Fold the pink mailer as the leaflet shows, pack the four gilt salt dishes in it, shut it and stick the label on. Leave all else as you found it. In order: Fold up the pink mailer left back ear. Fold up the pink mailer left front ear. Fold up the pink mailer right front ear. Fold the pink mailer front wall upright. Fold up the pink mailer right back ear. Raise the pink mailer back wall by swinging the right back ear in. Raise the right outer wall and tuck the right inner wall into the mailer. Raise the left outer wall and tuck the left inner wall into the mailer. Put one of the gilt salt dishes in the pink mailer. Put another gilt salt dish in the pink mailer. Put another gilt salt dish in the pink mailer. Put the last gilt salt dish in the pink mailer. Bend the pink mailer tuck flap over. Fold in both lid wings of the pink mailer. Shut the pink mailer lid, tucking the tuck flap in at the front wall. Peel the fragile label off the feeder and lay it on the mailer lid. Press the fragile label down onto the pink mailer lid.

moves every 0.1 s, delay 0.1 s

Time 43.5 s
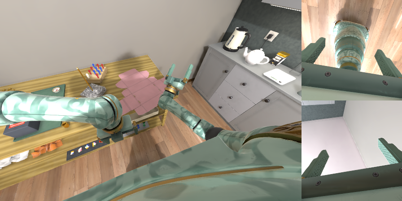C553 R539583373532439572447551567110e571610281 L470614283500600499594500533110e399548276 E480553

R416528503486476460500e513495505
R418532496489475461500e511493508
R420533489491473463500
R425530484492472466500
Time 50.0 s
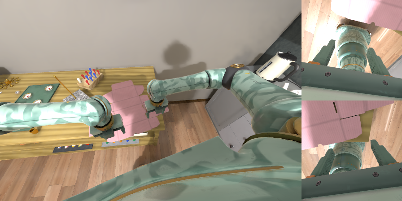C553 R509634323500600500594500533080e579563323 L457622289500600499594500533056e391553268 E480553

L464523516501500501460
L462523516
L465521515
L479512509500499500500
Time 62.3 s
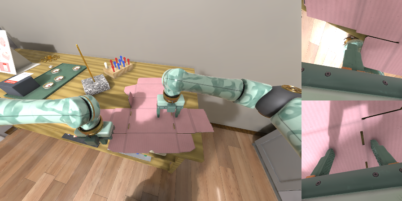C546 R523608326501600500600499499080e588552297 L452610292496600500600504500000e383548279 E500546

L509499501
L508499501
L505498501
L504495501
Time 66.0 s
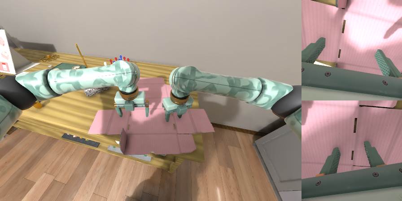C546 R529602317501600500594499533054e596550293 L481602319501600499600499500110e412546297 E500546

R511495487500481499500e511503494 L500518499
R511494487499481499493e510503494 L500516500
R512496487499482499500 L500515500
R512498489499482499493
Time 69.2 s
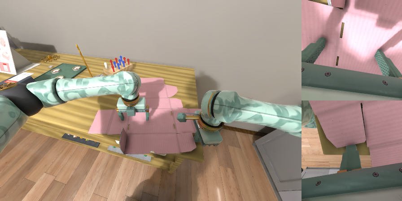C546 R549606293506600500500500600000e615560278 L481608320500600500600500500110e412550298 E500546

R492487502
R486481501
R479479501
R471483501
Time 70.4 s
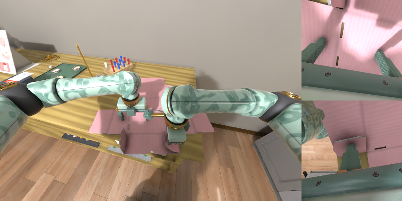C546 R520603293505600500500500600000e590557296 L482608320500600500600500499110e412550298 E500546

R498504501
R505482501499500501500
R511465500
R512464496499499501500
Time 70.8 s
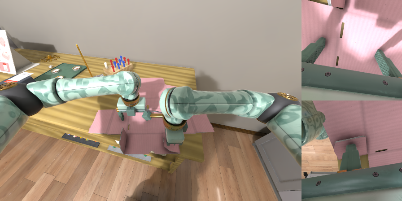C546 R521601293504600500500500600000e589558296 L481608320500600500600500499110e412550298 E500546

R508474489498499502500
R496496480e497499502
R485517473498500501500e483516505
R479528470498500501500e477524505
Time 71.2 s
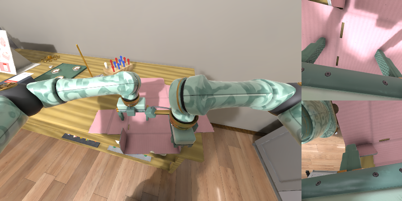C546 R520595284501600498500502600000e589552297 L481608320500600500600500499110e412550298 E500546

R480528472498500501500e477525503
R486524482498500501500
R494520493499500501500
R498517499
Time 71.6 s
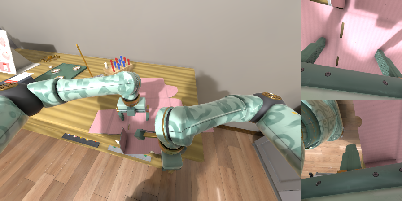C546 R514606276500600496500504600000e582561297 L481609320500600500600500499110e412550298 E500546

R499514502
R500508506
R500503508
R500500509
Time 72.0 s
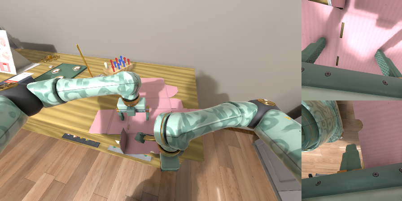C546 R514610277500600496499504600000e583565296 L481609320500600500600500499110e412550298 E500546

R500498509
R500497507
R500496504
R500493504
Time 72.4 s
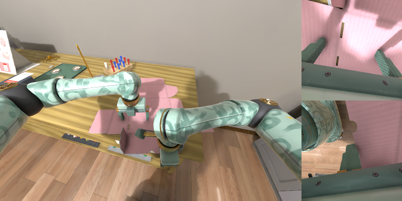C546 R514609279500600495499505600000e583564296 L481609320500600500600500500110e412550298 E500546

R500492504
hold
hold
hold
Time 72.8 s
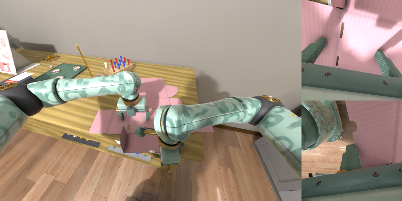C546 R514607280500600495499505600000e583561297 L481609320500600500600500500110e412550298 E500546

R500493504
R499487506502500500500e499491504
R499483509
R499480512502500500500
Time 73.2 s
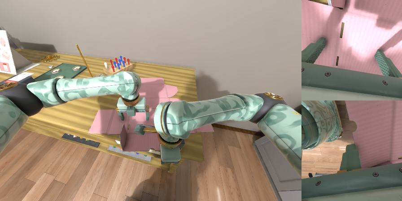C546 R514603280500600496500504600000e583559298 L481608320500600500600500500110e412550298 E500546

R499479515503500500500
R499480518
R499483521502500501500
R499486523502500501500
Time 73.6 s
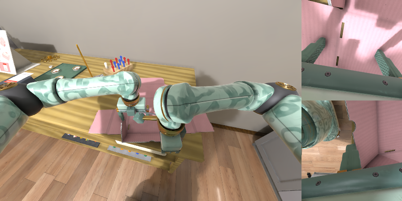C546 R514594286500600499500501600000e583551299 L481608320500600500600500500110e412550298 E500546

R499490526e501496500
R499494528e500501500
R499498527e500503500
R499501524e499504500 L500515499500500499500
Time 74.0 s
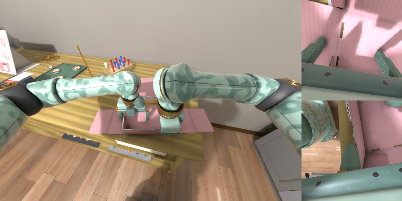C546 R513589297500600500500500600000e584548299 L481608320500600500600500500110e412550298 E500546

R500502515 L500515499505500499500
R500502507 L500514499510500499500
R500502503 L500514499512500499500
L500514499513500499500
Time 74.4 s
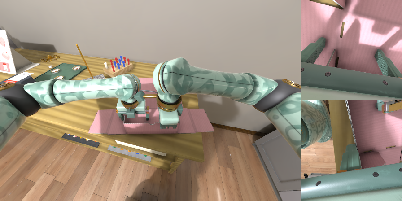C546 R513589300500600500500500600000e584549299 L481608320500599514600500500110e410550298 E500546

L500514499512500499500
L500514498511500499500
L500514498506500499500
hold
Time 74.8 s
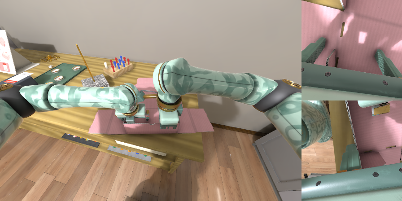C546 R513590300500600500500500600000e584549299 L481607320500595530600500500110e409551297 E500546

hold
R500488497
R502476493500501499500
R512478498500508499500
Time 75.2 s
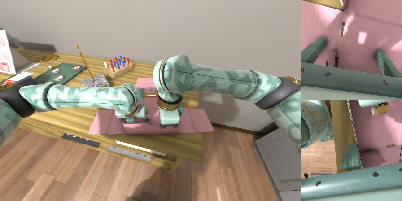C546 R514584298500600500500500600000e584543299 L481607320500595530600500500110e409551297 E500546

R522487508500516500500
R526493515500519500500
R525496519500519499500e522496490
R522500523500519499500
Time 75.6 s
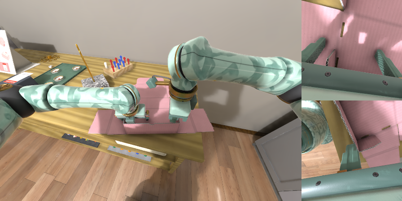C546 R524580303501600501527499596000e594538296 L481608320500595530600500500110e409551297 E500546

R519504525500519500500
R517507527501519499500
R516507527501520499500
R517507528500520499500
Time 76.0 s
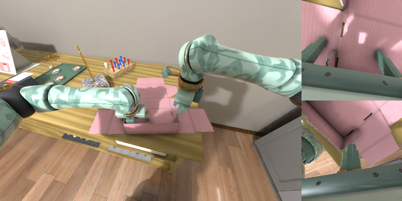C546 R531582313501600501550498586000e598539294 L481608320500595530600500500110e409551297 E500546

R517507528500519500500
R516507527501519500500
R516507526501519499500
R517506527501519499500e502505499
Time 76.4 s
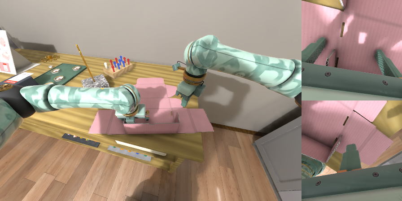C546 R540585326503600501576498565000e601539292 L481608320500595530600500500110e409551297 E500546

R516506527501519500500
R516508527501519500500
R516510527500519499500
R514514524500519499500
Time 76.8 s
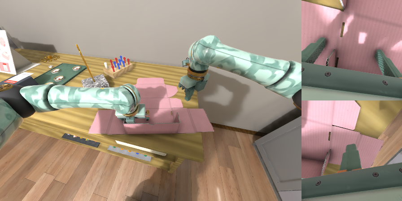C546 R546588336503600501590497543000e601541292 L481608320500595530600500500110e409551297 E500546

R511520521501520500500
R509525517501520500500
R506528513501518500500
R503528510501515500500
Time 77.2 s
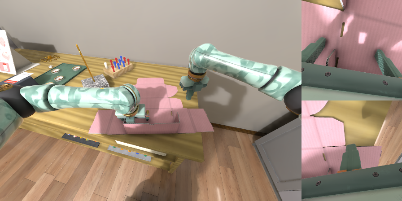C546 R551597344504600500599496515000e599544293 L481608320500595530600500500110e409551297 E500546

R501526507501511500500
R500523504500506500500
R498519502
R495511501
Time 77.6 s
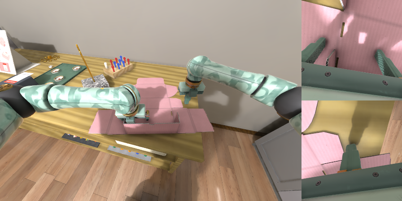C546 R552608346504600500600496501000e598550293 L481608320500595530600500500110e409551297 E500546

R493503500
R490502500500500500500
R489502500
R493500501
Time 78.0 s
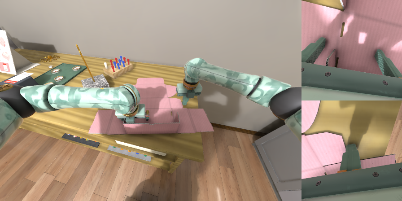C546 R549609346505600500600495501000e596551294 L481608320500595530600500500110e409551297 E500546

R496498501
R496494501
R495491500 L500515499500501499500
hold
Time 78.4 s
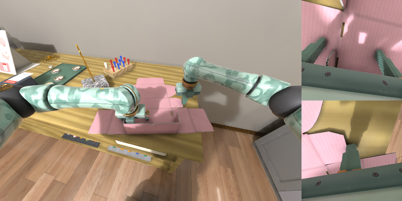C546 R549607346505600500600495501000e595550294 L481608320500595530600500500110e409551297 E500546

R496498500
hold
hold
R494494500
R492487500
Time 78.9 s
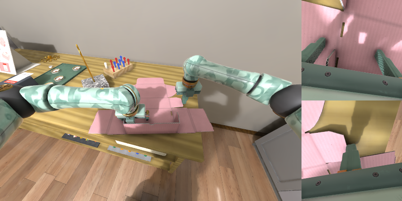C546 R548606346505600500600495500000e595549295 L481608320500595530600500500110e409551297 E500546

R485480500
R478477500
R470482499
R464490499
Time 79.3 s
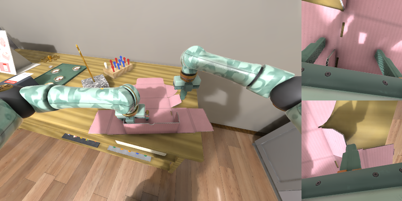C546 R543597347505600501600495500000e592544297 L481608320500595530600500501110e409551297 E500546

R460499499
R463502500
R467509500
R471517500
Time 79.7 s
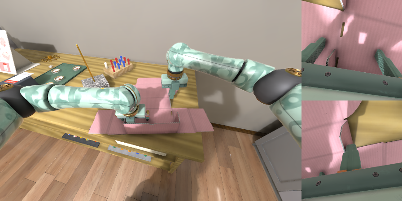C546 R528596346505600500600495501000e582542300 L481608320500595530600500500110e409551297 E500546

R477525500
R484528500
R492520501
R498504501
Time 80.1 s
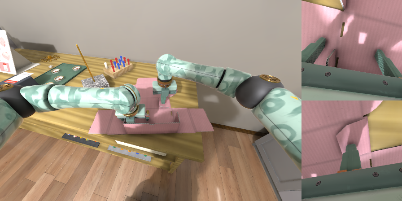C546 R519606346505600500600495501000e573548302 L481608320500595530600500501110e409551297 E500546

R505480501500500502500
R512461502499500503510
R517458506497500503500
R519467511494500502525
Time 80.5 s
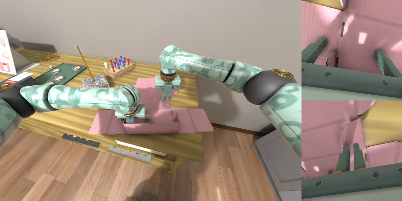C546 R522595346501600500600499501010e576543302 L481608320500595530600500501110e409551297 E500546

R517482518488500500500
R512496521484500499509
R507508516486500500500
R505517508491500500500
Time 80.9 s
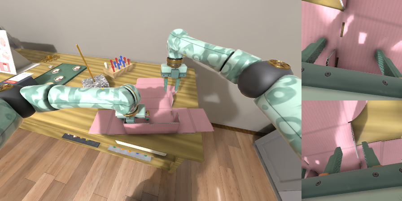C546 R529588353500598481600500501044e570538303 L481608320500595530600500500110e409551297 E500546

R503523501
R500524497
R500516498
R500506500
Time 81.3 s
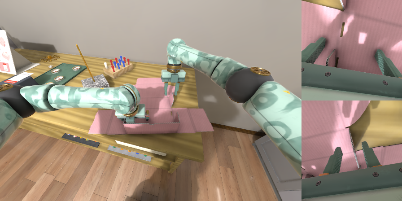C546 R530597353500597476600500501044e564543303 L481608320500595530600500501110e409551297 E500546

hold
hold
R500501501499500500496
hold
R500501501500500500496
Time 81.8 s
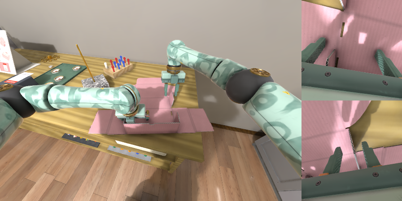C546 R530598353500597476600500501040e564544303 L481608320500595530600500501110e409551297 E500546

hold
R500501501500500500496
hold
R500501501500500500496
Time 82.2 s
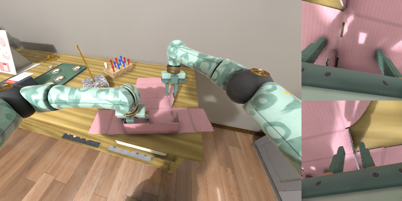C546 R530598353500597476600500501032e565544303 L481608320500595530600500501110e409551297 E500546

hold
R500501501500500500496
hold
R499501501499500500496
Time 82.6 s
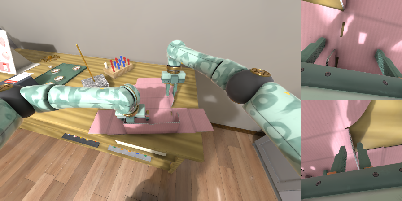C546 R530598353500597476600500501024e565544303 L481608320500595530600500501110e409551297 E500546

hold
R500501501500500500496
hold
R500500502500500500496
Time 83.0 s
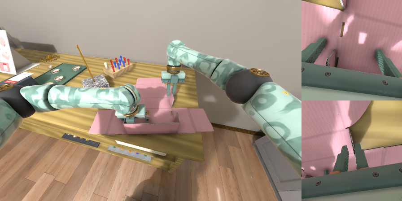C546 R530598353500597476600500501016e564544303 L481608320500595530600500501110e409551297 E500546

hold
R499501501500500500497
hold
R500501501500500500497
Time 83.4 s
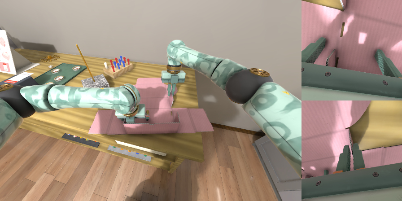C546 R530598353500597476600500501008e564544303 L481608320500595530600500501110e409551297 E500546

hold
R500501501500500500497
hold
hold
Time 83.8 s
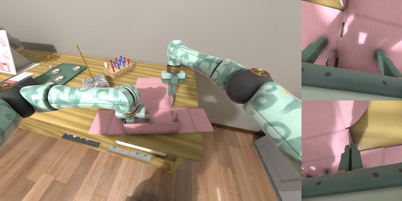C546 R530598353500597476600500501002e565544303 L481608320500595530600500501110e409551297 E500546

R500501501499500500506
R500500501501500500500
R500497498507500500500
R500494495515500500500
R500492492518500501500
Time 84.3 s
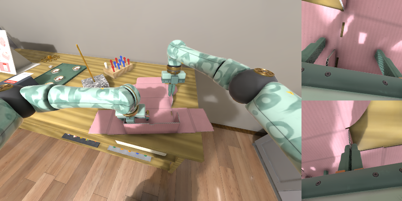C546 R530597352500598481600500501003e569543303 L481608320500595530600500501110e409551297 E500546

R500492491517499501500e536501492
R500492491517499501500 L500515499
R499493490517500501500
R499493490517500501500
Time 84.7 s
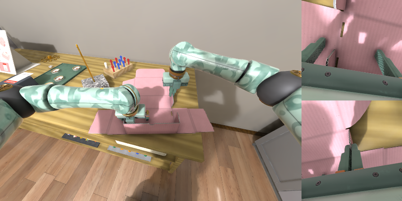C546 R530594349500599510600500501003e586543299 L481608320500595530600500500110e409551297 E500546

R499494489517499501500
R499494489517499501500
R499495488517499501500
R499496488517499501500
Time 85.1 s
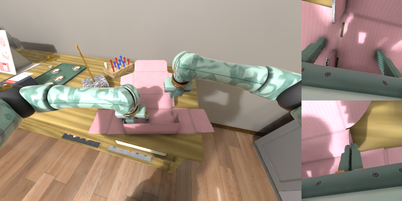C546 R530591344500593538600500500003e596543295 L481608320500595530600500499110e409551297 E500546

R499498487517499501500
R499499486516499500500
R499500483515499500500
R498503479512499501500
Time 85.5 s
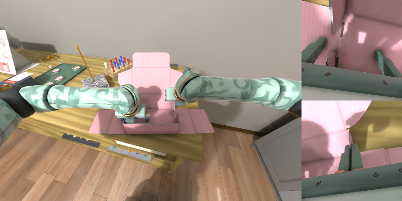C546 R530590338500576565600500500003e601547291 L481608319500595530600500498110e409551296 E500546

R498507475507499501500
R497512472502498500500
R497516474499498500506
R497514483
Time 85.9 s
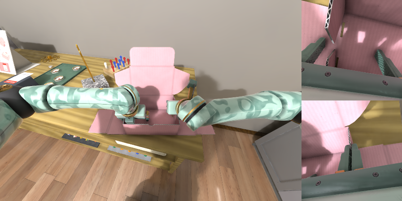C546 R531591330500565576600500499003e602551291 L481608319501595530600500497110e409551296 E500546

R497509493496498500500
hold
hold
hold
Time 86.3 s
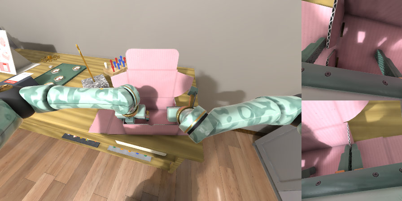C546 R530594326500565576600500500003e602553290 L482608319501595530600500497110e409551297 E500546

hold
R498508497497499500490
R498509495 L499514501
R498509495 L499511501
L498507501
L495506500501498499500
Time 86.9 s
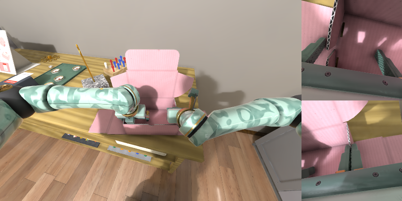C546 R530594325500563578600500499002e602554290 L482608319501595530600500497110e409551296 E500546

L492506500501499499500
L490506500
L489506500501499499465
L489506501
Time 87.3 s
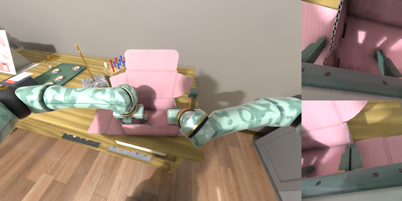C546 R530594325499564577600500501002e602553290 L479608319501596530600500497110e407551295 E500546

L489506501501500499460
L491507501502500499462
L493507500502500499460
L495508500502501499460
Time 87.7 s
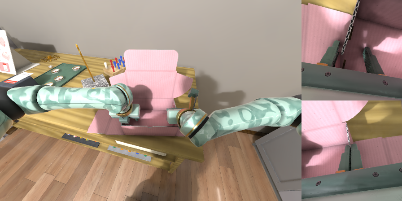C546 R530594324498564577600501501002e602553290 L475607319499596529600501499028e403550294 E500546

hold
hold
hold
hold
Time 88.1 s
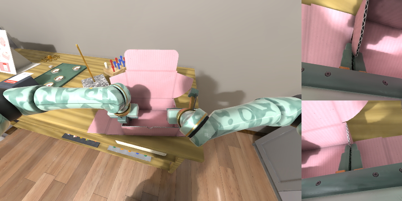C546 R530594324499564577600501501002e602553290 L475607319501596529600500498003e402550293 E500546

L500509500
L500511500
L500514500
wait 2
R500501502500500500500
